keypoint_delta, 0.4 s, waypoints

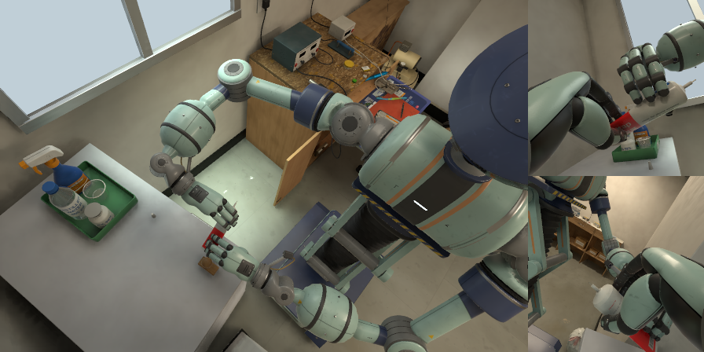R -39 742 273, 44 88 -18, 69 -46 -56, 35, tips 16 21 124, 21 70 126, 5 71 126, -12 69 122. L -68 767 209, -68 46 57, 56 83 0, 7, tips 15 -35 125, 21 -58 126, 4 -56 125, -12 -53 122. Camera 1785, 7 88 47, 100 -8 0

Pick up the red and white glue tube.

R500500500497502502504498497t500499500i500501500m500501500r500501500 L500500500496494500503505500t502480493i499510496m500502499r501505498
